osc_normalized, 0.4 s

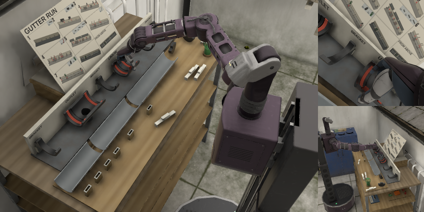R 579 -374 104, -10 2 -100, 98 -20 -10, 42, tips 13 -2 105, 13 69 105, 5 36 63, -8 34 56, -18 33 50. Base. Camera 127 654 1116, 18 -63 -75, -96 -29 2

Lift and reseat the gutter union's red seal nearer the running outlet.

[-0.063, 0.010, 0.018, 0.016, 0.068, -0.002, 0.18, -0.001, 0.048, 0.000, 0.000, -0.041, -0.002, 0.000, 0.000, -0.007, 0.001, 0.003, -0.008, -0.001, 0.000, -0.007, 0.000, 0.000, 0.000]
